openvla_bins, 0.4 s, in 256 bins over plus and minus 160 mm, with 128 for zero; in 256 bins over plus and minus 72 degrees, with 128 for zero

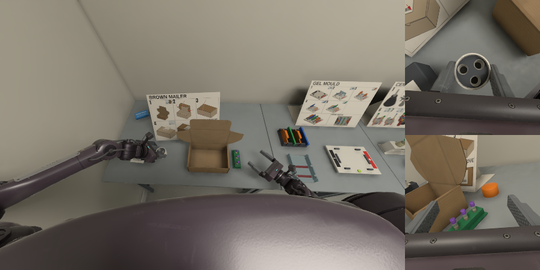R 293 123 730, -66 -60 46, 75 -43 51, 110. L -228 94 739, 39 15 91, 67 63 -39, 53. Base. Camera 791, 0 -53 -85

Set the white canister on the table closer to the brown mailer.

128 128 128 128 128 128 255 157 170 129 128 141 148 114 128 128 128
